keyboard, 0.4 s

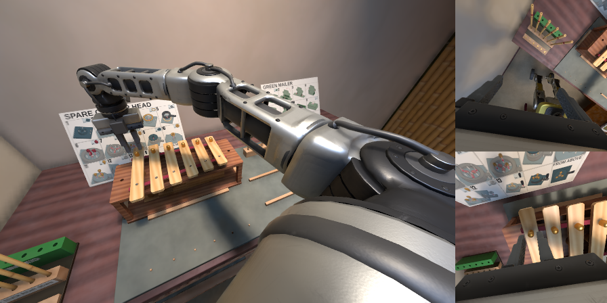R -311 312 393, 0 100 0, 92 0 40, 24. L -440 67 -63, 0 100 0, 70 0 72, 110. Base. Head -46 40. Camera 521, 0 64 76, 100 0 0

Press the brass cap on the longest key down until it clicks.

R> r4
